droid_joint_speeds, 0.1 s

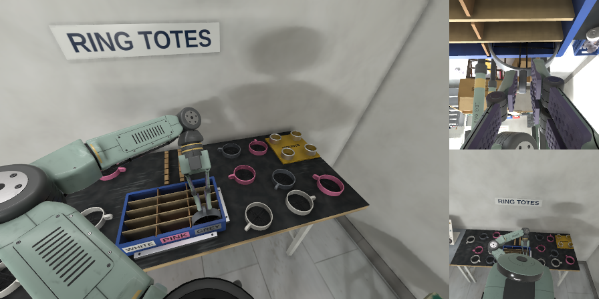R joints -54 104 91 109 38 107 -60, 522 -21 114, -71 -6 -70, 5 -100 4, 15. Torso joints 610. Base. Head -13 40. Camera 239 -19 549, 75 -17 -64, -22 -97 0

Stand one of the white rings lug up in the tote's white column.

[0.00, 0.00, 0.00, 0.00, 0.00, 0.00, 0.00, 0.78, 0.000, 0.000, 0.000, 0.00, 0.00, 0.00]
